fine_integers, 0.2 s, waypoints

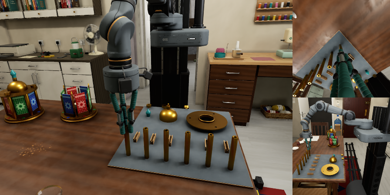R 650 -146 112, 0 0 -100, -16 -99 0, 14. Base. Camera 1176 -21 430, -92 -10 -37, -9 100 -4
64992,-14617,11203,-31285,2469,26,1389,0,0,0

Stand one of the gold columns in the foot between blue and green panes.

64784,-14769,14653,-31287,2459,10,0,-4,-18,0
